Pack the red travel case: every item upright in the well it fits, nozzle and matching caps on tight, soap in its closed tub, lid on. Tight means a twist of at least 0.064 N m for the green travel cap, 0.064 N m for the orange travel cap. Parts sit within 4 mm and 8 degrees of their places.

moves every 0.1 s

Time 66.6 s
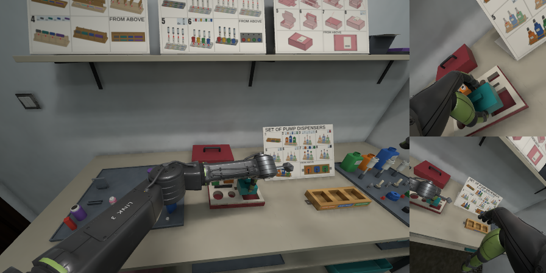C531 R595533289500600500517500598096t515488623i521606624m504606625r487607622l472604602e630540232 L550623355499600499507499400048t515485624i523422626m506421625r490458556l478458551e474572313 E510530

L521522499501502499500e525509487
L507514501
hold
hold
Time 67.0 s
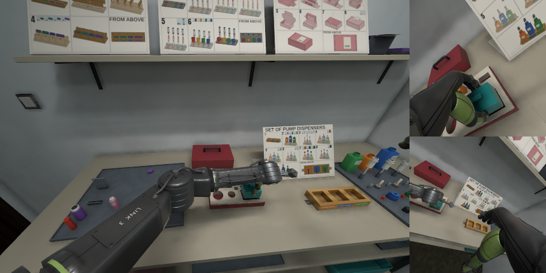C531 R595533289500600500517500598096t515488623i521606624m504606625r487607622l472604602e631540233 L554629356500600499506499400048t515485624i523422626m506421625r490458556l478458551e480574310 E510530

hold
L500499498
hold
hold
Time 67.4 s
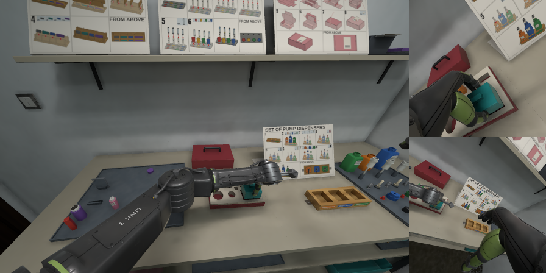C531 R595533289500600500517500598096t515488623i521606624m504606625r487607622l472604602e631540232 L554629355500600500506500400048t515485624i523422626m506421625r490458556l478458551e480575310 E510530

L498500499500499499500
L498501498
L498502498
L498503499
